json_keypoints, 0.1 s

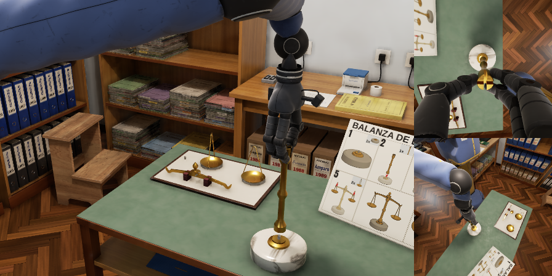R 762 -565 1161, -2 -2 -100, -100 -4 2, 15, tips 0 -19 176, 15 22 178, -15 14 177. Base. Camera -167 -1076 1670, 71 57 -41, 63 -78 0
{"arm": {"points": [764.5, -562.3, 1281.3, 779.5, -564.6, 1161.0, 744.5, -565.9, 1161.8], "thumb": [0.0, -19.4, 176.0], "index": [15.2, 22.1, 178.3], "middle": [-15.2, 14.1, 177.2]}, "base": [0.0, 0.0, 0.000]}

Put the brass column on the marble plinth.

{"arm": {"points": [764.9, -562.9, 1274.2, 772.3, -566.2, 1154.1, 752.2, -567.0, 1154.6], "thumb": [0.0, 8.7, 162.0], "index": [15.2, -6.7, 165.5], "middle": [-15.2, -5.9, 168.2]}}
